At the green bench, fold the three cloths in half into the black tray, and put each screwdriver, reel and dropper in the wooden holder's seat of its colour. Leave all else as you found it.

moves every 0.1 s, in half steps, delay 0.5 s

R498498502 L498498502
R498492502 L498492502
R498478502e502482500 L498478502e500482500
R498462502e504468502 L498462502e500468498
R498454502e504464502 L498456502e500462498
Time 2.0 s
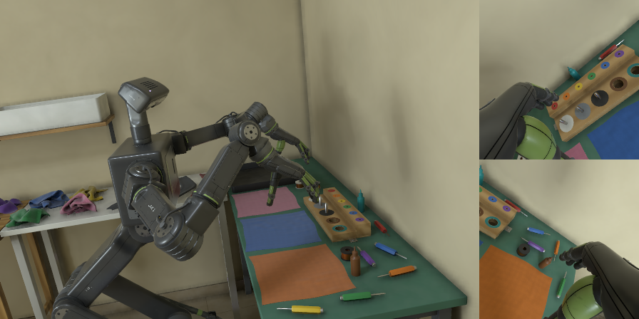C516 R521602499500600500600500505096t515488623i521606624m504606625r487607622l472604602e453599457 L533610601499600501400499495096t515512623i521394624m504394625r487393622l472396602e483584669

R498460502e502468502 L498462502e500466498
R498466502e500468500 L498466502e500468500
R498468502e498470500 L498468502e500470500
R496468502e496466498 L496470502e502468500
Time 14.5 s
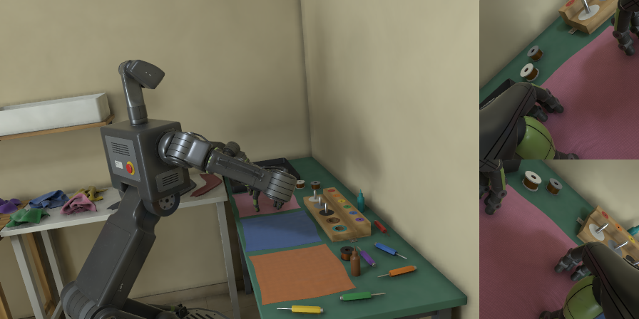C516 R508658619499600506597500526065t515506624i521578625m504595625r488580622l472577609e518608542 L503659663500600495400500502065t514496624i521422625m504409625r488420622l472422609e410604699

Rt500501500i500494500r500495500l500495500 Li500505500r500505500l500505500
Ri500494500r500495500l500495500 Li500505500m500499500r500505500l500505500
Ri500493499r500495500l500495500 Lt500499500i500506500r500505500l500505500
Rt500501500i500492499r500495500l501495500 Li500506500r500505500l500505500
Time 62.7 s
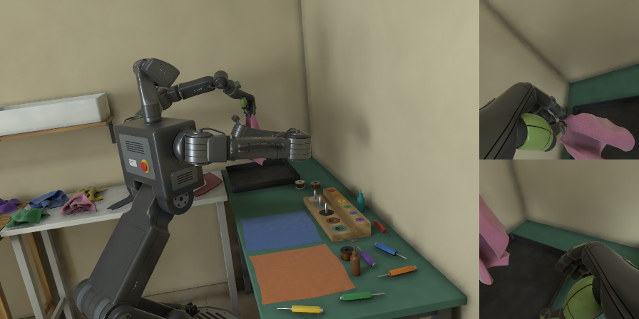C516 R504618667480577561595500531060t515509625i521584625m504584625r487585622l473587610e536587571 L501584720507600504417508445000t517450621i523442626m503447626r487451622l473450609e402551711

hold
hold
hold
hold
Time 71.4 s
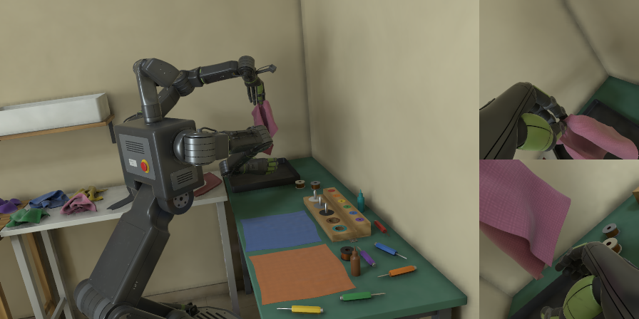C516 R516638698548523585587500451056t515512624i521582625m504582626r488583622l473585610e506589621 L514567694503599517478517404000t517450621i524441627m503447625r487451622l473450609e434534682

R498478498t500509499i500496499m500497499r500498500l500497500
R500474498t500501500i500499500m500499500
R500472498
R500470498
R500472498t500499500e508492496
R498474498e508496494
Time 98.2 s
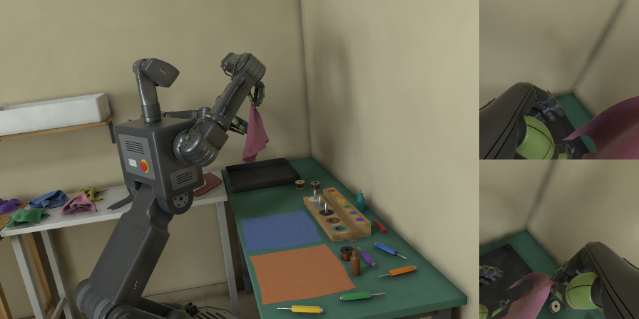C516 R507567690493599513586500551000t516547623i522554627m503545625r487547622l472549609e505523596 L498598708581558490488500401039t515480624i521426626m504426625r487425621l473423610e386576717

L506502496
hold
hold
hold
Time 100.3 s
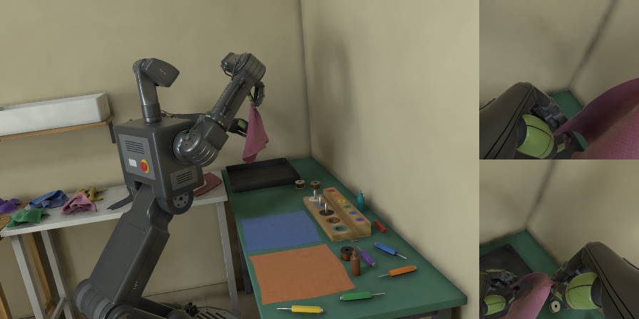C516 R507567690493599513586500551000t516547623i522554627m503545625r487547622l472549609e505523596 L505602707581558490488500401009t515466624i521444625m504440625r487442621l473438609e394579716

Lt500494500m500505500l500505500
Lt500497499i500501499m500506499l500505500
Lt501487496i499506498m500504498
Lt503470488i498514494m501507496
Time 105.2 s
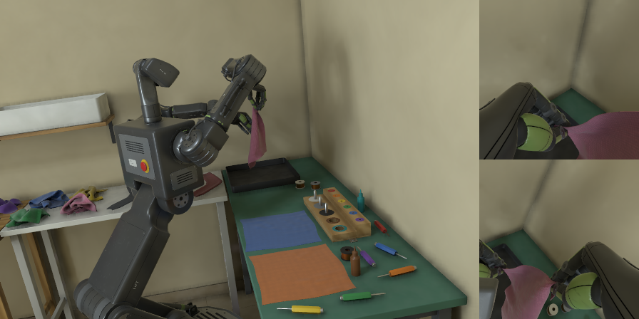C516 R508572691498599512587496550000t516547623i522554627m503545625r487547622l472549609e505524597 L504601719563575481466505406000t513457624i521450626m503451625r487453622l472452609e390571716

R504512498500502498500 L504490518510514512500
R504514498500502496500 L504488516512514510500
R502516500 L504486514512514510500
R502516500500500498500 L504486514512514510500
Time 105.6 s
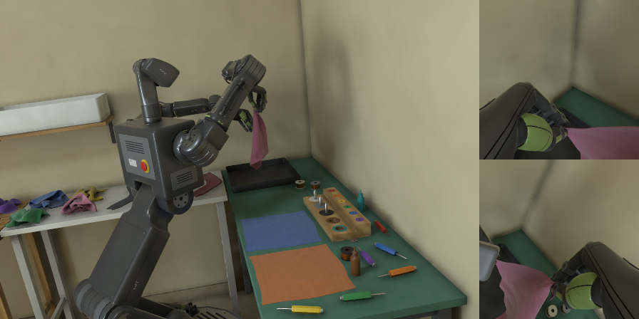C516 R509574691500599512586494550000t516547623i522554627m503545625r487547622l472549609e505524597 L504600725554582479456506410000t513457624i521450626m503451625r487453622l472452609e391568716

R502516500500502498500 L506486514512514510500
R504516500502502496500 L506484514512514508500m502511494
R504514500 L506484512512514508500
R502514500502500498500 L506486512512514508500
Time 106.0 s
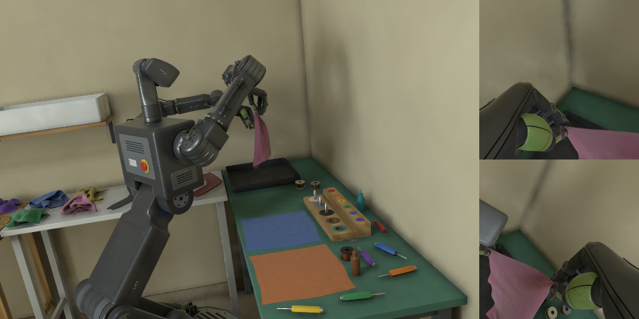C516 R510578691502599513587492549000t516547623i522554627m503545625r487547622l472549609e505524598 L504598729544588480446508416000t513457624i521450626m503451625r487453622l472452609e393565715

R502516500500502498500 L506486512512514510500
R502516500500502496500 L506486512512514510500
R502516500 L504486512510514508500t508461477
R504516500502500498500 L504486512510514508500
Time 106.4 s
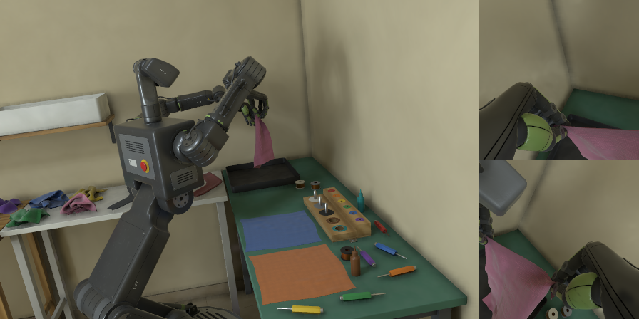C516 R511582692504599513587490548000t516547623i522554627m503545625r487547622l472549609e505525599 L505595733536592484436511424000t512457624i521450626m502451625r487453622l472452609e396563715

R504514500502502498500 L504486512510512508500
R502510498500502498500 L506488508510512506500
R502506498500500498500 L504490504508508504500
R500504498 L500494502504504504500
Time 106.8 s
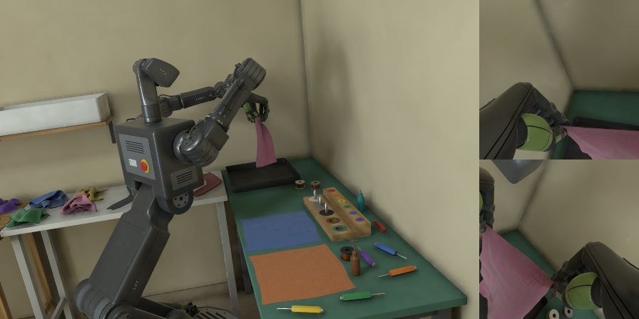C516 R511586693506599514587488547000t516547623i522554627m503545625r487547622l472549609e505526601 L507593737528595488427513432000t512456624i521450626m502451625r487453622l472452609e400561714

L500496500
hold
hold
hold
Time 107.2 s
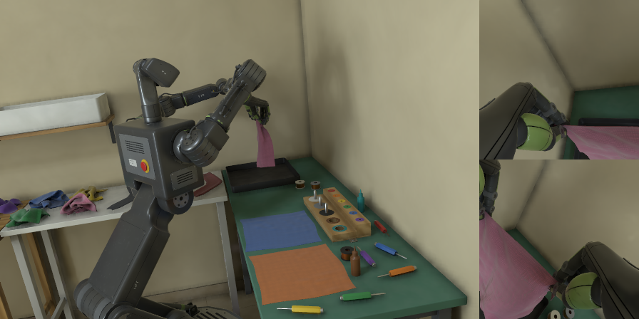C516 R512589694508599514588487546000t516547623i522554627m503545625r487547622l472549609e505528602 L507591740522597493421513441000t512456624i522449626m502451625r487453622l472452609e404560712

hold
hold
hold
hold
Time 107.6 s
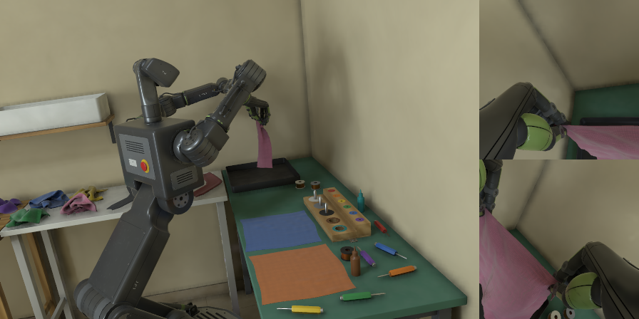C516 R512590694508599514588486546000t516547623i522554627m503545625r487547622l472549609e505528602 L508590740520598493420513442000t512456624i522449626m502451625r487453622l472452609e405560712

hold
hold
hold
hold
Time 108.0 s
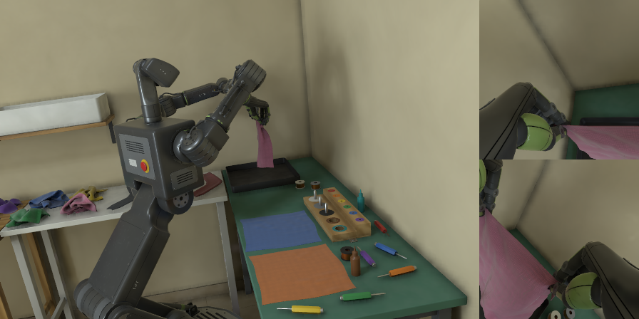C516 R512590694508599514588486546000t516547623i522554627m503545625r487547622l472549609e505528602 L508591740520598493420513442000t512456624i522449626m502451625r487453622l472452609e405560712

L498498496
hold
R496498496 L494498498
R492500496 L490500496
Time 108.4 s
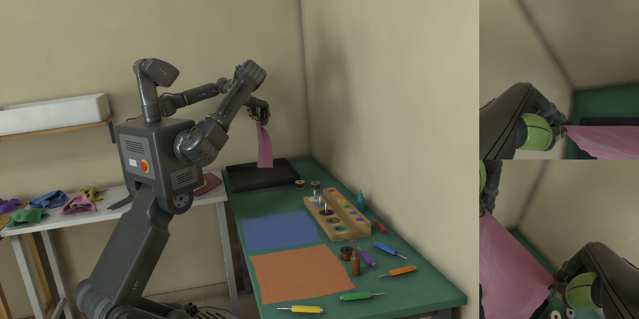C516 R512590694508599514588486546000t516547623i522554627m503545625r487547622l472549609e505528602 L508591740520598493420513442000t512456624i522449626m502451625r487453622l472452609e405560712

R486502496 L486500494
R480504496 L482502496
R476506494 L476504496
R474506494 L474504494
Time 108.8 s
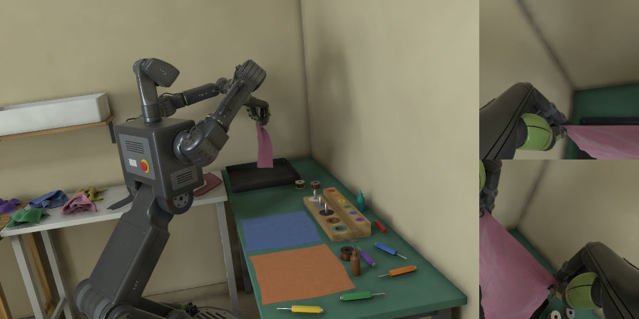C516 R512590694508599514588486546000t516547623i522554627m503545625r487547622l472549609e505528602 L507591740520598493420513442000t512456624i522449626m502451625r487453622l472452609e405560712

R474506494 L472504494
R474506494 L472504494
R472508494 L472504494
R472508494 L472506494
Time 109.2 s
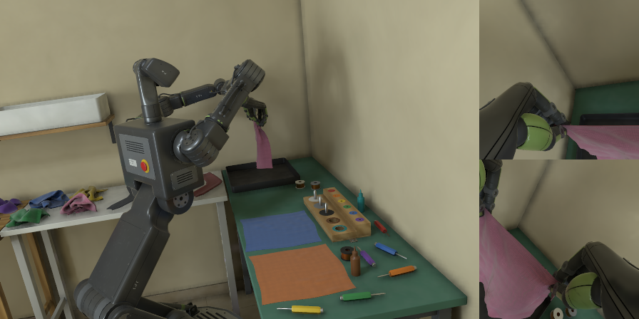C516 R508591693508599514588486546000t516547623i522554627m503545625r487547622l472549609e504528603 L504592740520598493420513442000t512456624i522449626m502451625r487453622l472452609e402560713

R472506494 L472506494
R472506494 L472504492
R472508494 L472504492
R472508494e500514514 L472506494e470498502
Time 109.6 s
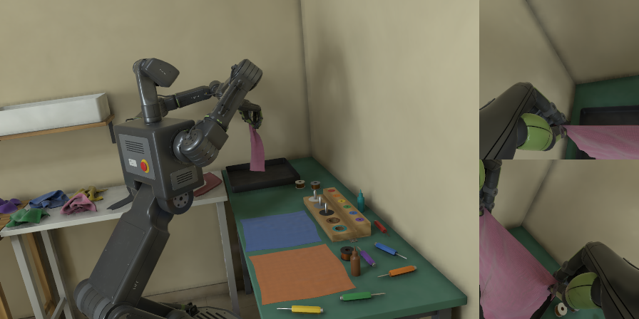C516 R502593693508599514588486546000t516547623i522554627m503545625r487547622l472549609e503527604 L498593739520598493420513441000t512456624i522449626m502451625r487453622l472452609e395561715

R472508494e506520514 L472506494
R474508494e502518514 L474504494
R476506496e500516514 L476504494
R480504496e502514512 L480502494
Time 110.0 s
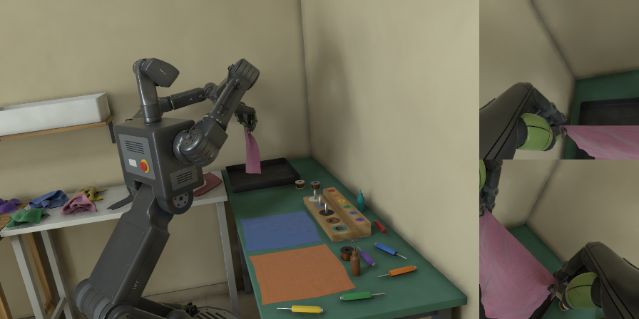C516 R496595692508599514588486546000t516547623i522554627m503545625r487547622l472549609e500527606 L491595739520598493420513441000t512456624i522449626m502451625r487453622l472452609e388562715

R486504494e504514510 L486500496
R490502496e504514508 L490500496
R494500496e506516508
R496500496e508516506 L498498496
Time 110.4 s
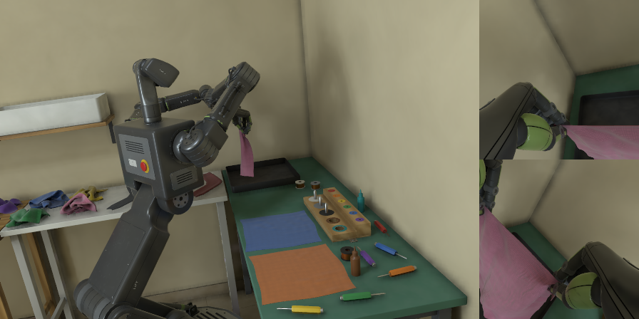C516 R490597692508599514588486546000t516547623i522554627m503545625r487547622l472549609e500530608 L485597738520598493420513441000t512456624i522449626m502451625r487453622l472452609e382563716

hold
L500498498502500500500
hold
hold
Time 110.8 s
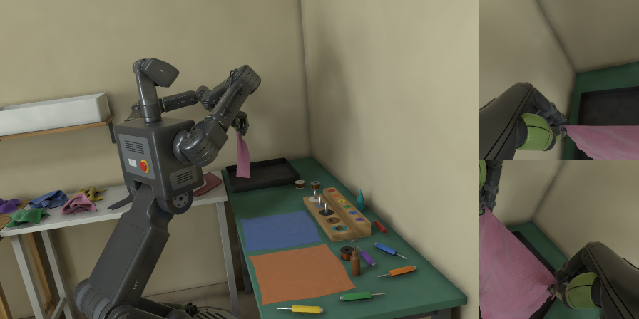C516 R487598691508599514588486546000t516547623i522554627m503545625r487547622l472549609e501532610 L482598738520598493420513441000t512456624i522449626m502451625r487453622l472452609e378563716

hold
L500496496
hold
hold
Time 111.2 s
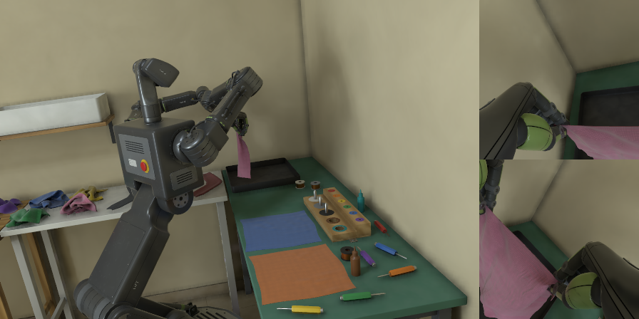C516 R487598691508599514588486546000t516547623i522554627m503545625r487547622l472549609e502534611 L482598738520598494420513442000t512456624i522449626m502451625r487453622l472452609e378563716

R500500498 L500500496
R502502498e508516506 L502502498
R504506498e514524506 L504506498
R506510496e512522506 L506510498
R508514496e510516504 L508514498
R512514498 L510514498
R516514498 L514514498
R518514500 L518512498
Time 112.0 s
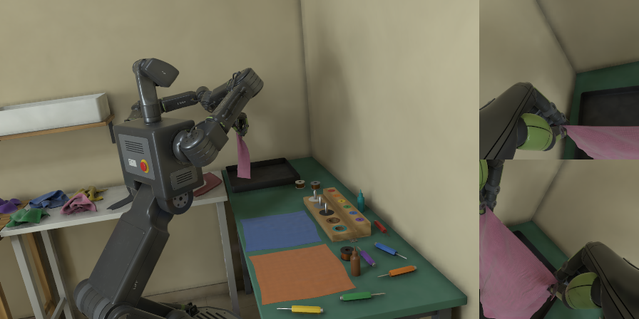C516 R487598691508599514588486546000t516547623i522554627m503545625r487547622l472549609e503535611 L482598738520598494420513442000t512456624i522449626m502451625r487453622l472452609e378563716

R522512500 L522512500
R524512500 L524512500
R526512500 L524512500
R526512500 L526512500
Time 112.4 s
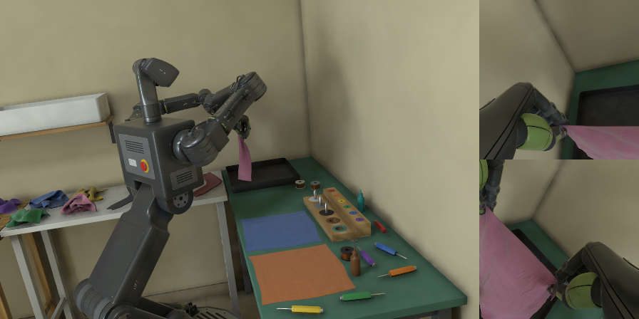C516 R489602692508599514588486546000t516547623i522554627m503545625r487547622l472549609e506539612 L484602738520598494420513442000t512456624i522449626m502451625r487453622l472452609e380564716

R526510500 L526512500
R526512498 L526512498
R526514498 L526514500
R528514500 L526516500
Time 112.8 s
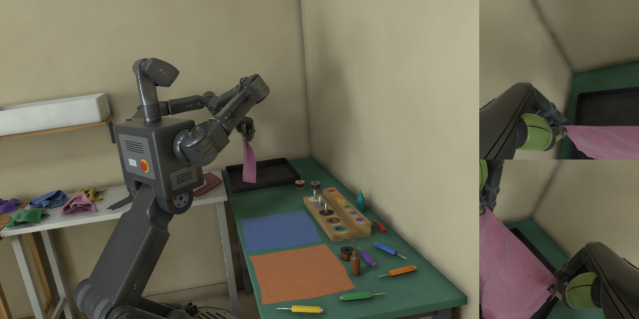C516 R494605692508599514588486546000t516547623i522554627m503545625r487547622l472549609e508541611 L489605738520598494420513442000t512456624i522449626m502451625r487453622l472452609e384566716

R528516500 L526518500
R528520500 L526520500
R528524500 L528522500
R528522500 L528524500
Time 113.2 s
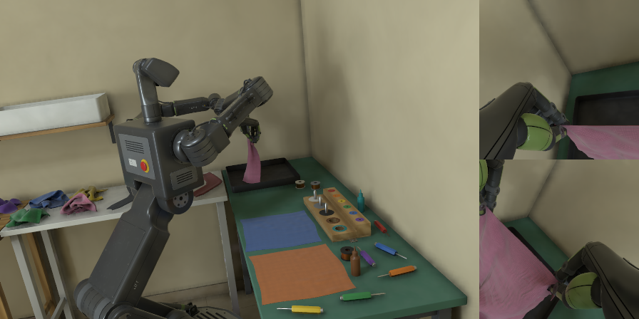C516 R500609693508599514588486546000t516547623i522554627m503545625r487547622l472549609e510543610 L495608739520598494420513442000t512456624i522449626m502451625r487453622l472452609e390567716

R528522500 L528524500
R528524500 L528522500
R528524500 L526524500
R528524500 L526524500
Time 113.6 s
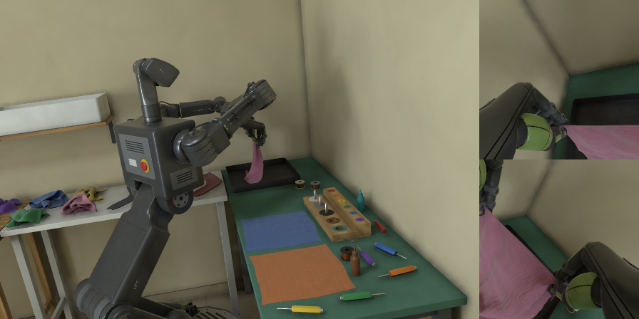C516 R506613693508599514588486546000t516547623i522554627m503545625r487547622l472549609e513546609 L501613740520598494420513441000t512456624i522449626m502451625r487453622l472452609e396569715

R530522502 L528524500
R530524500500500498500 L528524500
R528524500 L528524500
R526522500 L526524498
